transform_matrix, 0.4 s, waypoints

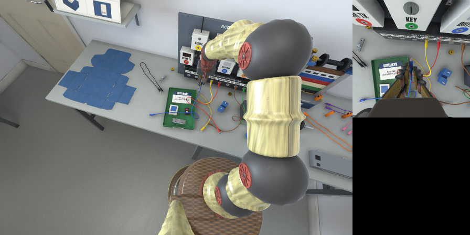R 636 69 169, 19 -2 -98, -12 -99 0, 10. Base. Camera 39 196 909, 43 2 -90, 5 -100 0
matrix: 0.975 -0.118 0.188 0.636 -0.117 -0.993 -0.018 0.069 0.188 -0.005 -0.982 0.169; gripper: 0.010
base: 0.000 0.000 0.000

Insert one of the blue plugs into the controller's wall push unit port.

matrix: 0.961 -0.210 0.180 0.685 -0.207 -0.978 -0.033 0.052 0.182 -0.005 -0.983 0.098; gripper: 0.000
